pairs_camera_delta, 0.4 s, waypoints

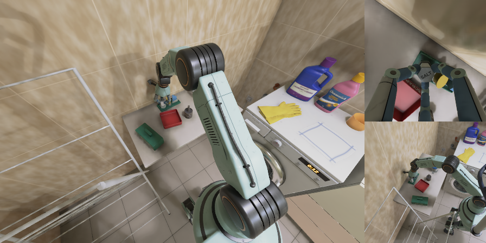R -136 -140 851, -19 47 86, 81 -43 41, 27, tips 0 -20 147, 19 11 146, -20 11 146. Base. Camera 667, 0 -60 -80

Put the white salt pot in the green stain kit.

position x=+0 y=+7 z=+10 grip=-15 thumb thumb_x=+0 thumb_y=+5 thumb_z=-2 index index_x=-6 index_y=-4 index_z=-2 middle middle_x=+6 middle_y=-2 middle_z=-2 | base forward=+0 left=+0 turn_left=+0.0
